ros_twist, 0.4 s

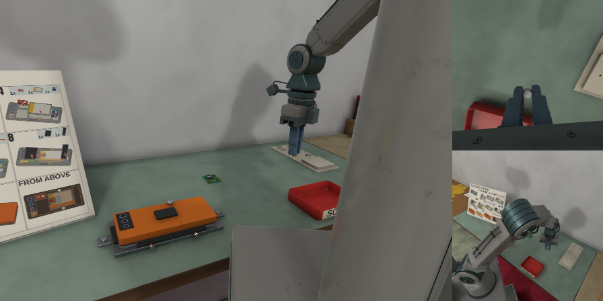R 505 60 84, -1 -1 -100, 79 -61 -1, 10. Base. Camera -196 232 325, 94 1 -34, 3 -100 5

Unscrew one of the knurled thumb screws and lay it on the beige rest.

twist: {linear: {x: 0.183, y: -0.170, z: -0.043}, angular: {x: -0.01, y: -0.01, z: -1.81}}
gripper: {position: 0.006}
cmd_vel: {linear: {x: 0.000, y: 0.000}, angular: {z: 0.000}}
